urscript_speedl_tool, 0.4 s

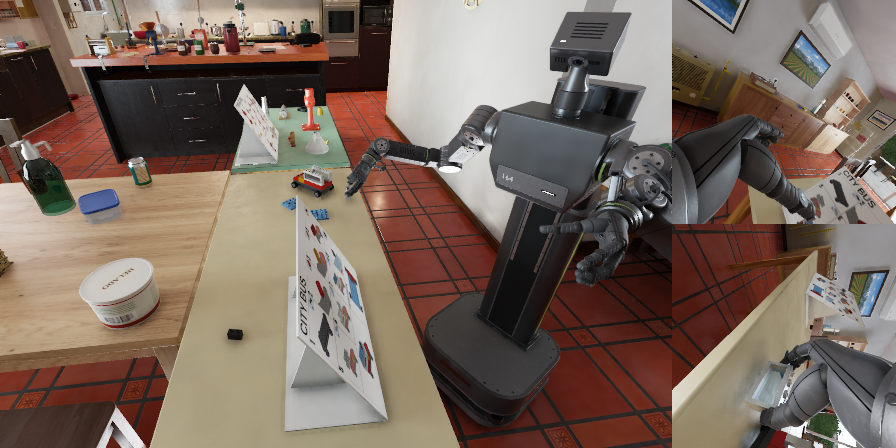R 44 620 1185, -71 70 3, -4 0 -100, 58, tips 13 5 104, 20 76 105, 6 76 105, -8 33 50, -18 33 44. L 357 330 430, -97 23 -4, -4 -1 100, 81, tips 13 10 103, 18 -89 104, 3 -89 105, -11 -90 102, -24 -88 86. Base. Camera 1425, 0 55 83, 100 1 0

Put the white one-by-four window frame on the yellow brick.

speedl(in_tool([-0.176, -0.039, -0.081, 0.22, 0.01, 0.22]), a=5) # right
rq_move(118) # right
set_thumb([0.000, 0.000, 0.000]) # right
set_index([0.000, 0.000, 0.000]) # right
set_middle([0.000, 0.000, 0.000]) # right
set_ring([0.000, 0.000, 0.000]) # right
set_little([0.000, 0.000, 0.000]) # right
speedl(in_tool([0.000, 0.000, 0.000, 0.00, 0.00, 0.00]), a=5) # left
rq_move(0) # left
set_thumb([0.000, 0.000, 0.000]) # left
set_index([0.000, 0.000, 0.000]) # left
set_middle([0.000, 0.000, 0.000]) # left
set_ring([0.000, 0.000, 0.000]) # left
set_little([0.000, 0.000, 0.000]) # left
set_base([0.000, 0.000, 0.000])
